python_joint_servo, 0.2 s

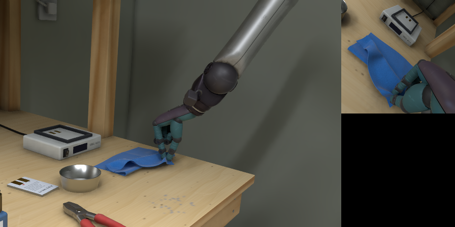R joints 4 50 21 105 55 -19 -60, 582 122 24, 0 0 -100, 99 10 0, 0, tips 14 37 125, 17 51 125, 6 43 71, -10 41 62, -21 40 56. Torso joints 650. Camera 83 973 360, 49 -84 -23, -85 -52 9
arm.servo_j([0.064, 0.866, 0.366, 1.833, 0.959, -0.327, -1.045])
arm.gripper.move(0.000)
arm.move_thumb(0.014, 0.037, 0.125)
arm.move_index(0.017, 0.051, 0.125)
arm.move_middle(0.006, 0.043, 0.071)
arm.move_ring(-0.010, 0.041, 0.062)
arm.move_little(-0.021, 0.040, 0.056)
torso.move(0.650)

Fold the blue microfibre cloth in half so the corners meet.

arm.servo_j([0.039, 0.825, 0.331, 1.825, 1.042, -0.284, -1.105])
arm.gripper.move(0.001)
arm.move_thumb(0.016, 0.053, 0.121)
arm.move_index(0.019, 0.037, 0.121)
arm.move_middle(0.006, 0.043, 0.068)
arm.move_ring(-0.010, 0.041, 0.060)
arm.move_little(-0.021, 0.040, 0.054)
